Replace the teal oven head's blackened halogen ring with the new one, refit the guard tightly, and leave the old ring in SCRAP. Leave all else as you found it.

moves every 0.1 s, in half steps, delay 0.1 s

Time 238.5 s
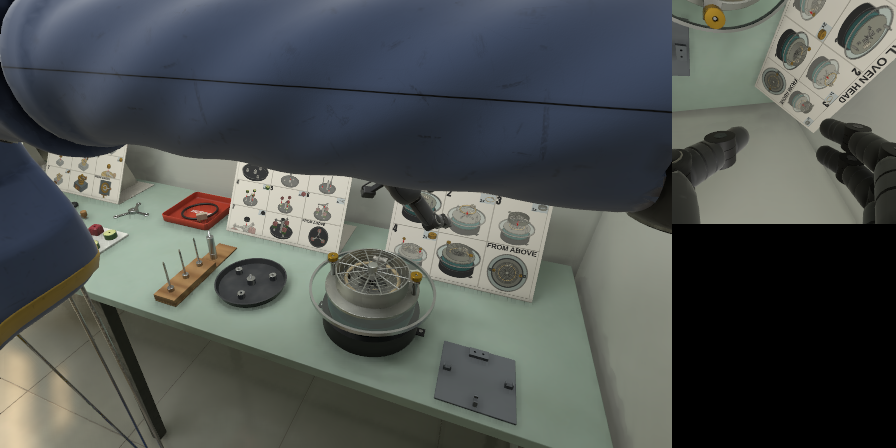C532 R555591423569561539493451587070t500453676i515545678m485546678e546510295

done
